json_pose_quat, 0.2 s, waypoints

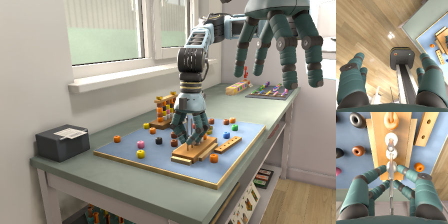R 476 -134 70, 7 7 -100, -70 71 0, 18, tips 18 -17 131, 19 17 131, -19 9 128, -19 -9 128. L 446 185 289, 0 0 -100, 0 -100 0, 112, tips 19 66 131, 19 -66 131, -19 -66 131, -19 66 131. Base. Camera 684 526 337, -21 -94 -26, -97 23 -4
{"right": {"position": [0.476, -0.134, 0.070], "rotation": [0.046, -0.381, 0.923, 0.020], "gripper": 0.018, "thumb": [0.018, -0.017, 0.131], "index": [0.019, 0.017, 0.131], "middle": [-0.019, 0.009, 0.128], "ring": [-0.019, -0.009, 0.128]}, "left": {"position": [0.446, 0.185, 0.289], "rotation": [0.000, -1.000, 0.000, 0.001], "gripper": 0.112, "thumb": [0.019, 0.066, 0.131], "index": [0.019, -0.066, 0.131], "middle": [-0.019, -0.066, 0.131], "ring": [-0.019, 0.066, 0.131]}, "base": [0.000, 0.000, 0.000]}

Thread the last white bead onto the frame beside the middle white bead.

{"right": {"position": [0.476, -0.133, 0.065], "rotation": [0.038, -0.380, 0.924, 0.016], "gripper": 0.025, "thumb": [0.018, -0.021, 0.131], "index": [0.019, 0.022, 0.131], "middle": [-0.019, 0.014, 0.128], "ring": [-0.019, -0.014, 0.128]}}
